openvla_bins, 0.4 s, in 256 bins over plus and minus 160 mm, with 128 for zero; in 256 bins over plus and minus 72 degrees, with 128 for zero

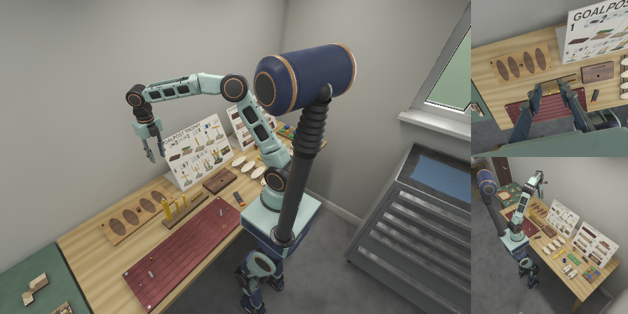R -347 -7 973, 1 76 65, 66 -50 57, 40. Base. Camera 942, 0 -76 -65

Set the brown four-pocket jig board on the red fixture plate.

61 184 130 128 127 128 74 128 128 128
